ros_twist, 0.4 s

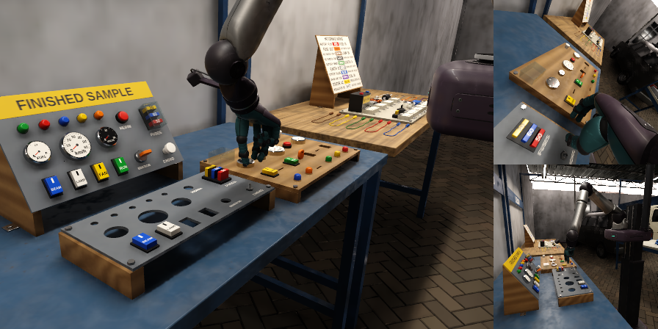R 500 18 72, 0 -1 -100, 0 -100 1, 29, tips 15 25 125, 23 69 125, 6 69 125, -10 41 66, -22 39 59. Base. Camera 58 682 335, 53 -78 -33, -82 -57 4

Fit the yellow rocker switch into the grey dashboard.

twist: {linear: {x: 0.018, y: -0.170, z: -0.075}, angular: {x: 0.00, y: 0.00, z: 0.00}}
gripper: {position: 0.028}
thumb: {thumb_x: 0.000, thumb_y: 0.000, thumb_z: 0.000}
index: {index_x: 0.000, index_y: 0.000, index_z: 0.000}
middle: {middle_x: 0.000, middle_y: 0.000, middle_z: 0.000}
ring: {ring_x: 0.000, ring_y: 0.000, ring_z: 0.000}
little: {little_x: 0.000, little_y: 0.000, little_z: 0.000}
cmd_vel: {linear: {x: 0.000, y: 0.000}, angular: {z: 0.000}}
